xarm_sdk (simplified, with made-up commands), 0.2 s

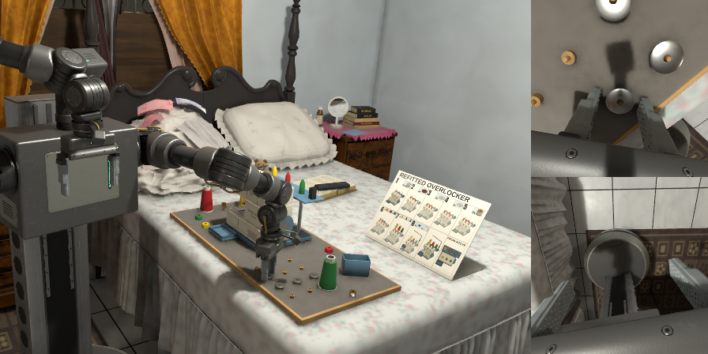R 371 -110 1119, 0 0 -100, 0 -100 0, 110. L 435 464 719, 1 0 -100, 31 -95 0, 44. Base. Camera 1430 -672 1529, -64 70 -30, 72 69 7
right.set_servo_cartesian([371.0, -110.0, 1118.6, -180.0, 0.0, 0.0])
right.set_gripper_position(850)
left.set_servo_cartesian([434.7, 464.2, 719.2, 179.8, -0.3, 17.8])
left.set_gripper_position(337)
base.move(0.0, 0.0, 0.0)

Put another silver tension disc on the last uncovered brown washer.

right.set_servo_cartesian([371.2, -109.7, 1118.5, -180.0, 0.0, 0.0])
left.set_servo_cartesian([435.0, 464.4, 718.9, 179.8, -0.3, 17.8])
left.set_gripper_position(28)
